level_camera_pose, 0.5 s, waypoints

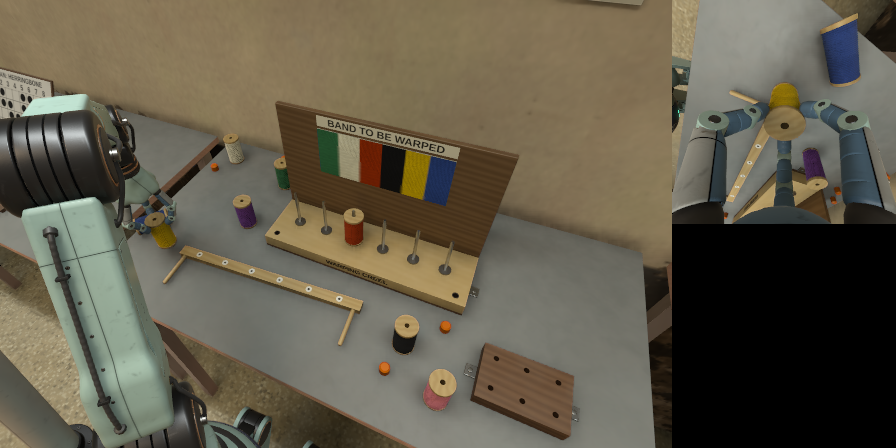R -452 639 595, 0 100 -1, 43 1 90, 40, tips 0 -27 146, 25 14 146, -24 15 146. Base. Camera 753, -3 75 66, 100 4 0
R387660399500600499543501590040t500500500i500500500m500500500 B500500500

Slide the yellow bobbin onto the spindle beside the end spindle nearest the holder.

R432646387500600499543501590025t500510496i487493495m513492495
